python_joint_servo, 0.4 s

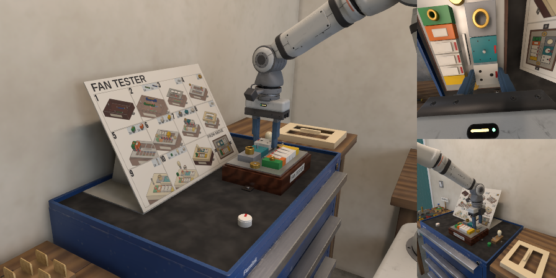R joints 4 14 108 0 57 -100, 527 -34 72, 0 0 -100, 100 9 0, 44. Torso joints 476. Camera 48 828 389, 59 -75 -30, -78 -62 1
arm.servo_j([0.074, 0.253, 1.893, 0.002, 0.995, -1.737])
arm.gripper.move(0.044)
torso.move(0.476)

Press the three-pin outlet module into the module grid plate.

arm.servo_j([0.073, 0.276, 1.909, 0.002, 0.956, -1.736])
arm.gripper.move(0.035)
